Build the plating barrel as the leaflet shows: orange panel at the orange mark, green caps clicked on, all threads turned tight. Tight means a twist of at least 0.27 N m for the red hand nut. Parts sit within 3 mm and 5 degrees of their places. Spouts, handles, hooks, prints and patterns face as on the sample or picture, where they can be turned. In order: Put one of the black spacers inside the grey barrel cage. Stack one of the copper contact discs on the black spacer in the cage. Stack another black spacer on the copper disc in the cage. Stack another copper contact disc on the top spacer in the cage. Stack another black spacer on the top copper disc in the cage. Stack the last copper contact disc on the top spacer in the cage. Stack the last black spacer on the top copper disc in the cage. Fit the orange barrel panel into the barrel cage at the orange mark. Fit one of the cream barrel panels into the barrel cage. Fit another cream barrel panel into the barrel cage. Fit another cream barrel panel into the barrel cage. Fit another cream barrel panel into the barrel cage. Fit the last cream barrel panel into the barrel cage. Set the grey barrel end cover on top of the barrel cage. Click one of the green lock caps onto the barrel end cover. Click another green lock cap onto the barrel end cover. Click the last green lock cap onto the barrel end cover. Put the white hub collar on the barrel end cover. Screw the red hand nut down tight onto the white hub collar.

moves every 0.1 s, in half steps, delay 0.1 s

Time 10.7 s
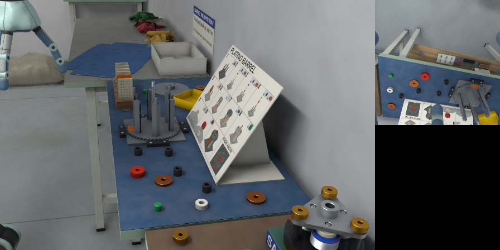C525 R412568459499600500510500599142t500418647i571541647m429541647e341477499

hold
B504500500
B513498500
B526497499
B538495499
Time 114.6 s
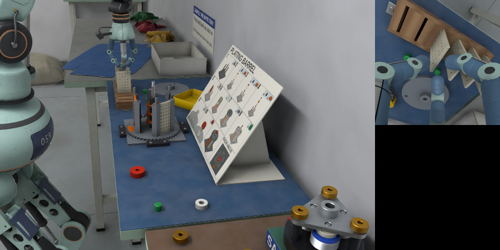C525 R446606599500600500479500598022t500481646i517510647m484510646e408482551

hold
hold
R501506502
R501514504500502500500
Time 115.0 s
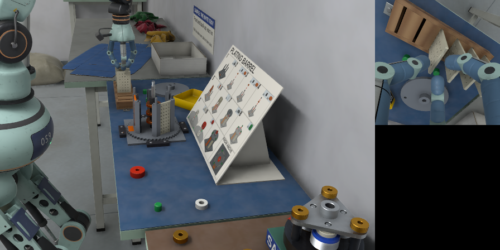C525 R445606599500600500479500598022t500481646i517510647m484510646e408482551

R499522506
R499526506
R500524503
R500518500
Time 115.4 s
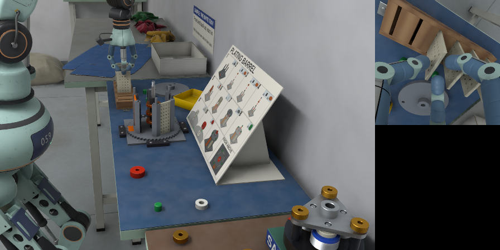C525 R445611600500600500480500598022t500481646i517510647m484510646e410483553

hold
R500502500
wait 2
Rt500504500i495497500m504498500
hold
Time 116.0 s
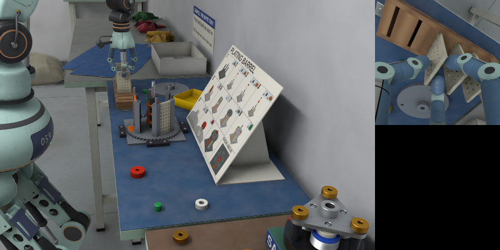C525 R445612600500600500480500598022t500481646i517510647m484510646e411484555

Rt500504500m504498500
Rt500504500i495497500m504497500
Rt500504500i495497500m504497500
Rt500504500i495497500m504497500
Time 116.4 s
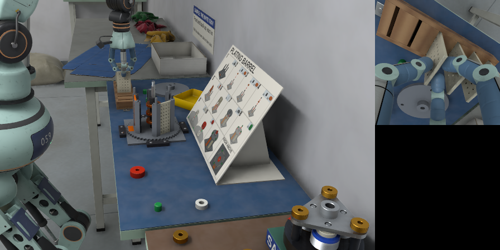C525 R445612600500600500480500598012t500485646i512507647m488508646e411484555

Rt500499500i495497499m504497500
Rt500499500i494496499m504497500
Rm505497500
Rt500501499i498498499
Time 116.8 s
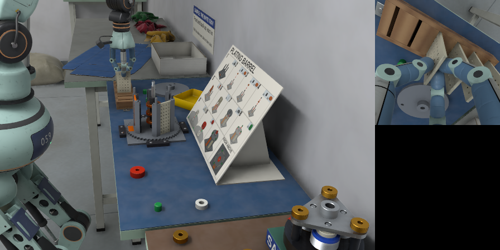C525 R445612600500600500480500598006t500486647i507504647m491505647e411484554

Rt500508497i492495495m508496495
Rt500514494i484491489m515492489
R500498500t500517491i479488484m520489484
R500488500m519489485
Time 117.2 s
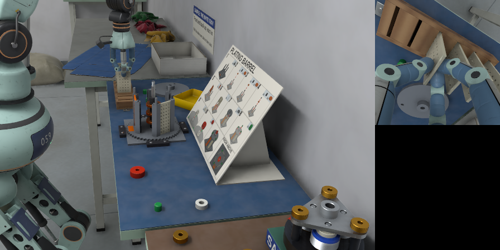C525 R445612600500600500480500598002t500487646i506503647m494504647e411484554

R502472499t500516491
R503448490500502500500i480488485m519489486
R506430478500506500500
R514424455500510500500
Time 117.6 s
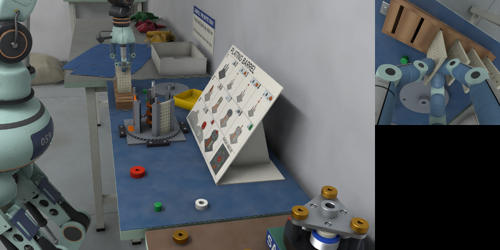C525 R446606600500600500481500598000t500488646i505503646m494503646e408482551

R522428435500512500500
R524432424500514500500
R524434421498516501500
R527438418497516500500
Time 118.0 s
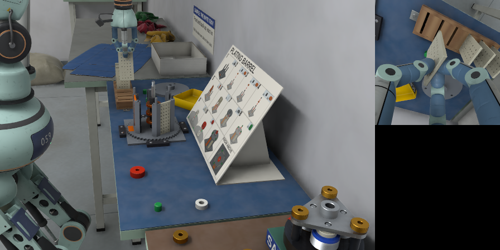C525 R450590587500600501489499599000t500488646i505503646m494503646e398477538

R529442417497516500500
R529446414498516501500
R531448413498516501500
R530450412497516500500
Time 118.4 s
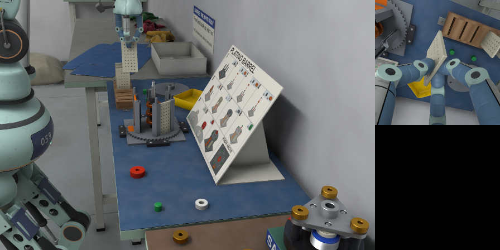C525 R457576567500600501503499600000t500488646i505503646m495503646e388474529

R530454409499516498500
R532462408499514498500
R535466405497514500500
R536478403497516500500
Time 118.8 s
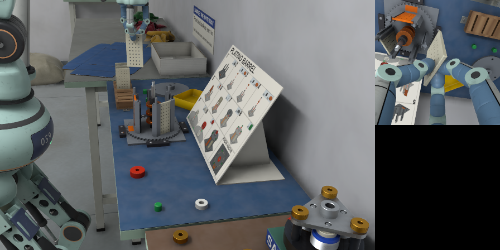C525 R463567550500600501513499599000t500488646i505503646m494503646e384474528

R534494404498516501500
R532522408498516501500
R530548419497516500500
R520570446497514500500
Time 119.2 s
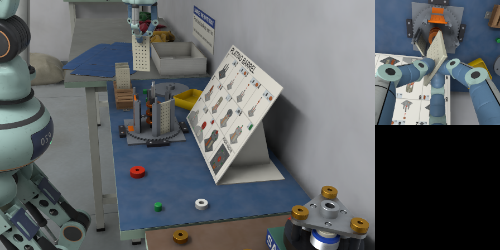C525 R470566529500600501525499597000t500488646i505503646m494503646e388474529

R510578473497510500500
R505566489
R503540498
R500518500
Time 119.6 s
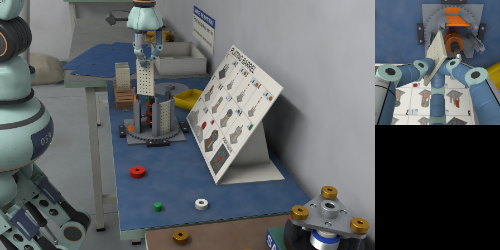C525 R473580521500600500532500595000t500488646i505503646m494503646e397476528

hold
hold
hold
R501508502504502502500
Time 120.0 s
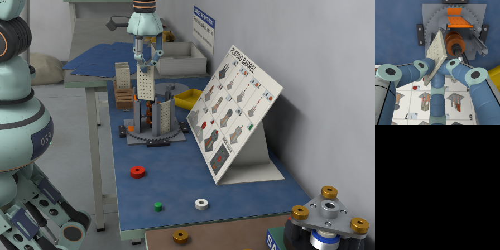C525 R473582521500600500532500595000t500488646i505503646m495503646e398476528

R504514502507502503500
R503518500
R500522500
R500534500
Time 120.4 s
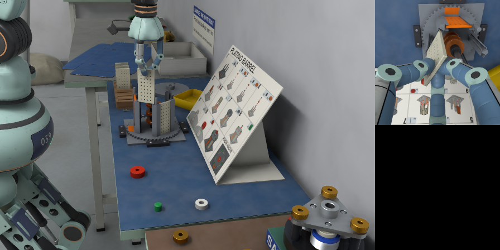C525 R473586522499600503533498594000t500488646i505503646m494503646e400477528

R500548500
R501562502
R501570502
R500572500
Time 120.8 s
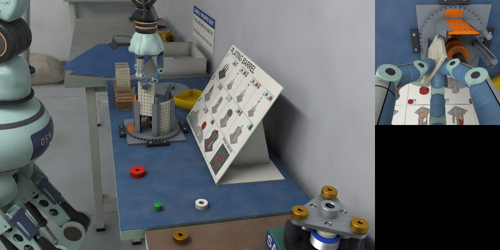C525 R473597522499600503533498594000t500488646i505503646m494503646e406479527

R502566499
R500550500
R500530500
R500514500
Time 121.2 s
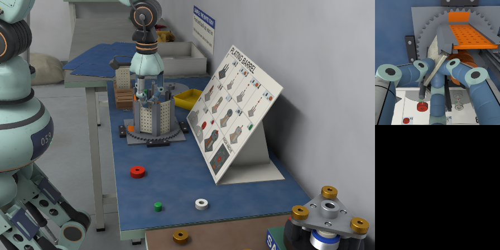C525 R473610522499600503533498594000t500488646i505503646m495503646e416483526

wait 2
Rt500508496i489494493m510494494
R502498499t500501500i499500500m501500500
Rt500498500i502501500m498501500
R500496500t500496500i503502500m496502500
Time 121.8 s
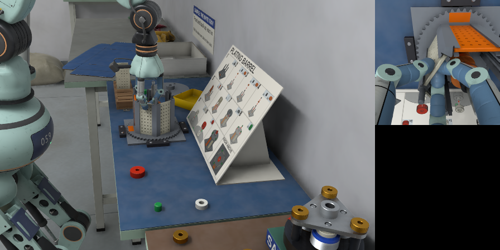C525 R473611522499600503533498595002t500487646i506504647m494504647e416483526

R500488500t500492499i509505499m491504499
R500474500t500491500
R500448500t500496500m493504500
R498424501t500501501m496502501
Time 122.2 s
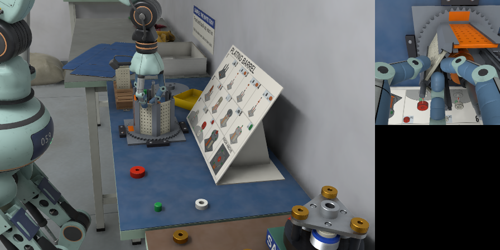C525 R473608522499600503533498594017t500480646i512508646m488507646e414482526

R496410505501502502500t500503500i502501500
R493410517501504502500
R484438549500508500500
R473470582500512500500
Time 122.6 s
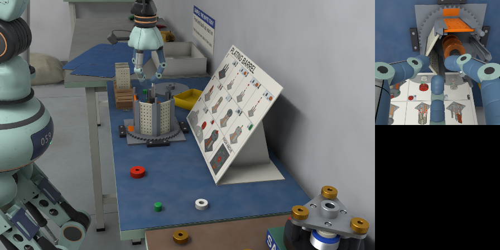C525 R472589523499600503534497594022t500481647i516510646m484509647e402477528

R467492598500514500500
R468502599500516500500
R468508599501516502500
R467512601501516502500
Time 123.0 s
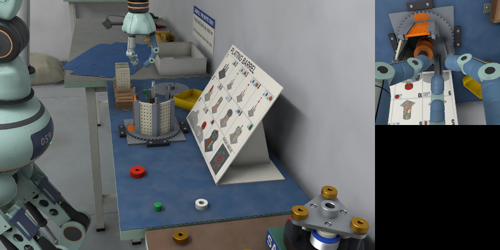C525 R466586543500600502544498590022t500481646i516510646m484509647e394475530

R465516602500516500500
R467518601502516499500
R468520599503516500500
R467522601501518502500
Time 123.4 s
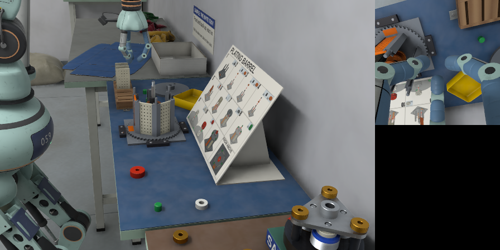C525 R459588564501600501554499584022t500481646i516510646m484509647e395475532

R468524599501518502500
R469528597501516502500
R469532597501516502500
R469536594502516499500
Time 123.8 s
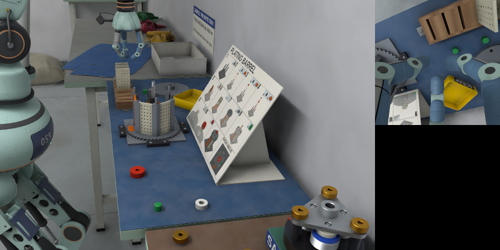C525 R451593586500600500565500576022t500481646i516510646m484509647e400477539

R471542586502514499500
R476544572501512502500
R485538548501510502500
R495528524
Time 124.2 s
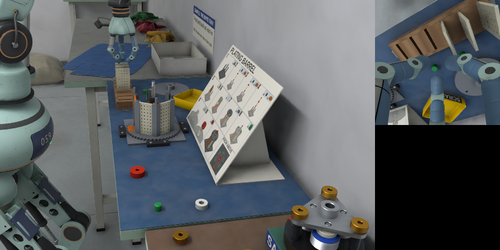C525 R445603605500600499573500568022t500481646i516510646m484509647e407482553

R499516508503502500500
R498506501
hold
hold
